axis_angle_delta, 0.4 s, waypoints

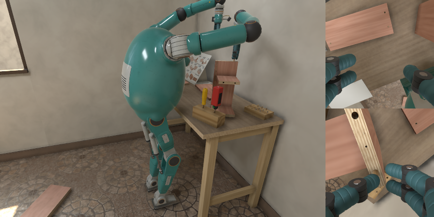R 460 -128 1106, 0 0 -100, 73 69 0, 6, tips 0 -9 141, 12 15 146, -12 15 146. L 462 80 1209, 2 0 -100, -54 -84 -1, 57, tips 0 38 145, 12 -37 146, -12 -37 146. Base. Camera -465 -1136 1325, 36 84 -41, 92 -39 1

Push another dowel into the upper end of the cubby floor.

right position: 0.2 -0.3 -1.8; rotation: -0.33 0.90 -0.30 0.2; gripper: 2.4; thumb: 0.0 -1.8 0.9; index: 0.0 0.0 0.0; middle: 0.0 0.0 0.0
left position: 0.2 -0.1 0.1; gripper: 5.8; thumb: 0.0 0.0 0.0; index: 0.0 -0.1 0.0
base: 0.0 0.0 0.0
